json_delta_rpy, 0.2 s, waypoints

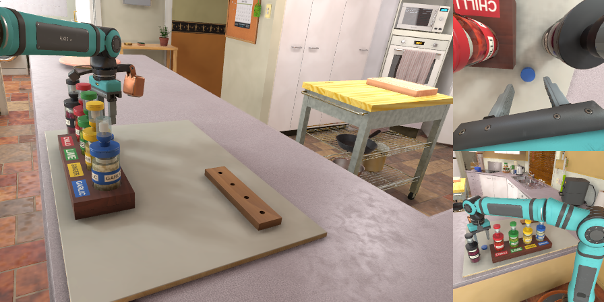R 450 476 83, 0 -1 -100, -36 93 -1, 58. Camera 345 -563 432, 42 82 -40, 90 -42 9

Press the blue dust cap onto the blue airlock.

{"arm": {"position": {"x": -0.1, "y": -0.7, "z": -22.8}, "rotation": {"roll": 0.2, "pitch": -0.1, "yaw": -0.1}}}
